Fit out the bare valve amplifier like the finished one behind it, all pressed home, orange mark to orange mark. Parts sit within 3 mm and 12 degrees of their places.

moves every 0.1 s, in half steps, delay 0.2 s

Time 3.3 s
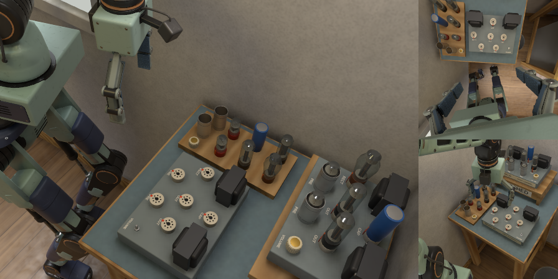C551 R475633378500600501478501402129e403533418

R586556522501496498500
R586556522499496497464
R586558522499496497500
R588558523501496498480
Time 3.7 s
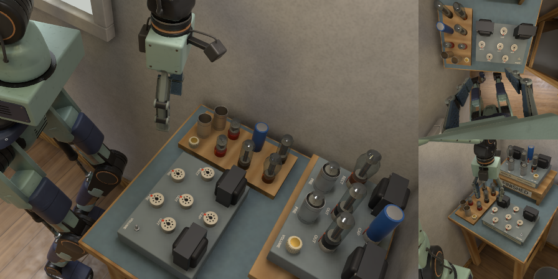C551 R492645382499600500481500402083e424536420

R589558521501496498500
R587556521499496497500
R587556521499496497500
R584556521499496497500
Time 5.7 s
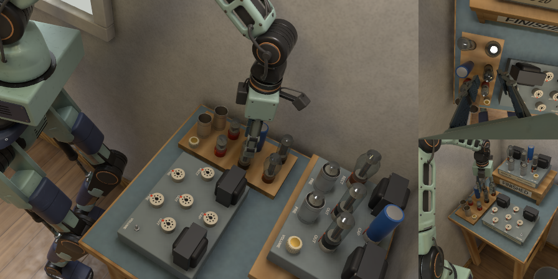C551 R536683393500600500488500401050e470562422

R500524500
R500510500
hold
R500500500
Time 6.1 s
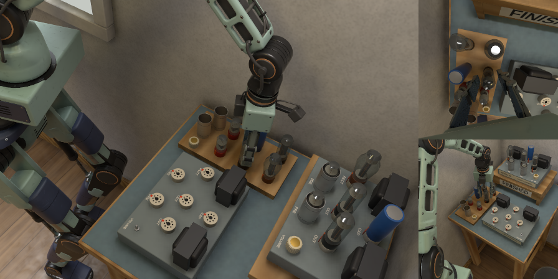C551 R536691393500600500489500401050e474566422

R502500501500500500460
R502500501500500500460
R500500500500500500460
R499500502500500500460
R500500500500500500469
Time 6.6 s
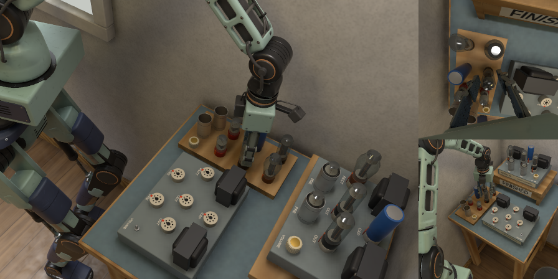C551 R536691393500600500489500401043e474566422

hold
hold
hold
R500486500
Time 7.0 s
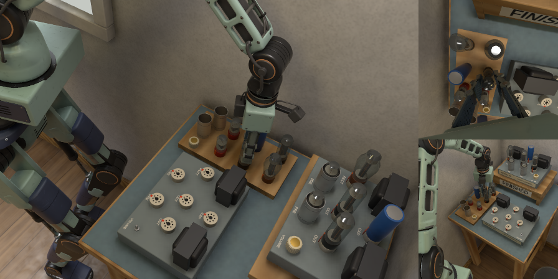C551 R536691393500600500489500401030e474566422

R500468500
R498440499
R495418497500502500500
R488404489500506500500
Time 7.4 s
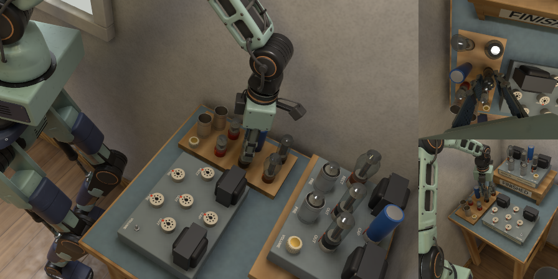C551 R536688393500600500489500401031e472565422

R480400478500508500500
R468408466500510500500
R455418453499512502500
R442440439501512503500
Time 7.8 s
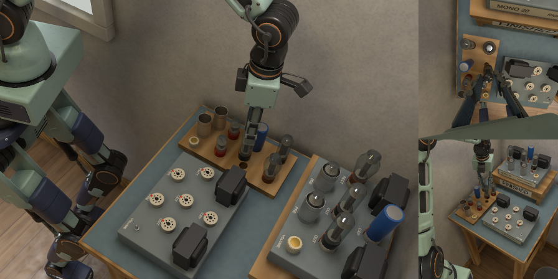C551 R534669391501600500485500401031e463556422

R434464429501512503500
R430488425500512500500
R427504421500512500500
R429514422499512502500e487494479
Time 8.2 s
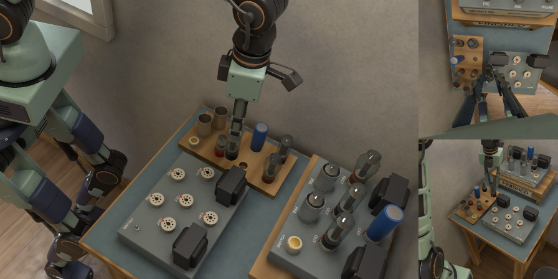C551 R523655378500600500477500403030e453548418

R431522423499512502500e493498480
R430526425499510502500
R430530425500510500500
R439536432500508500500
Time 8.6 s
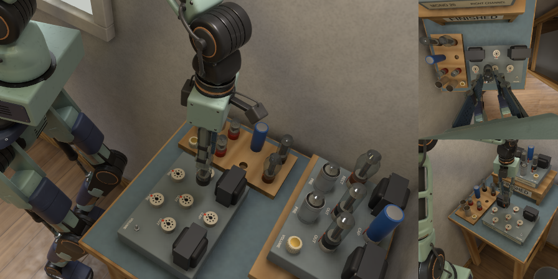C551 R507657361500600500468500405030e449546413

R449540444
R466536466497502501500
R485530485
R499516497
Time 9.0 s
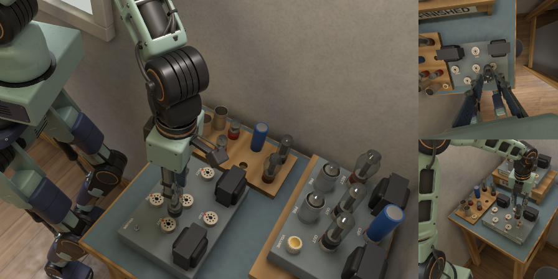C551 R493665347500600501463501407030e449547406

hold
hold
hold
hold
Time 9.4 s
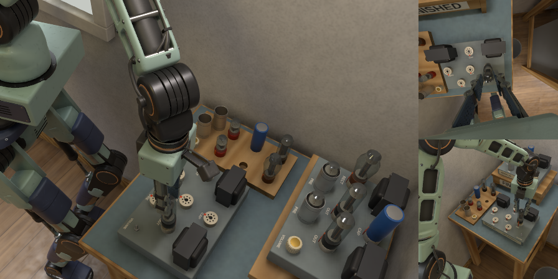C551 R492669345500600500462500407030e450548404

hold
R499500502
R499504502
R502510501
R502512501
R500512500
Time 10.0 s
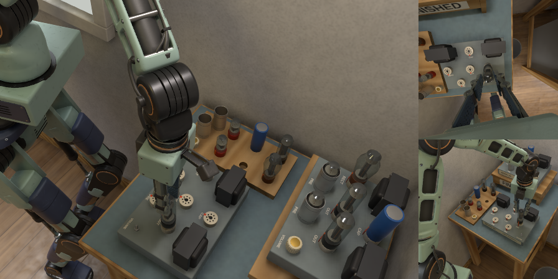C551 R491670345500600499462499407030e450548404

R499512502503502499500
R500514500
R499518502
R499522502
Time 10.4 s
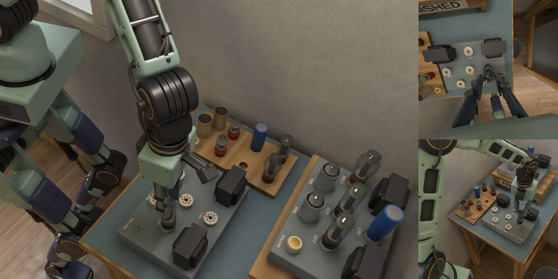C551 R492671345500600500461500408030e451549403

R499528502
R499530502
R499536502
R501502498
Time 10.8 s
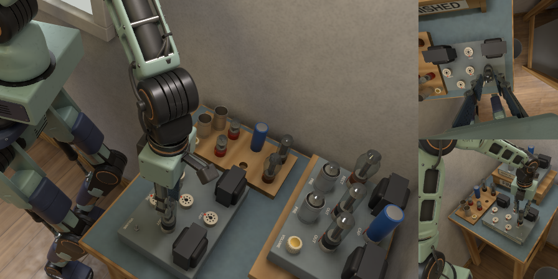C551 R492671345500600500461500408030e452549403

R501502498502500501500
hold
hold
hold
